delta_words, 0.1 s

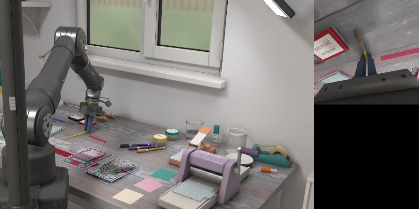R -300 611 1724, -13 98 -16, 77 0 -63, 8. Camera 1386, 1 27 96, 100 -5 0

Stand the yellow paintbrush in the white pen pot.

R up 1 close 8
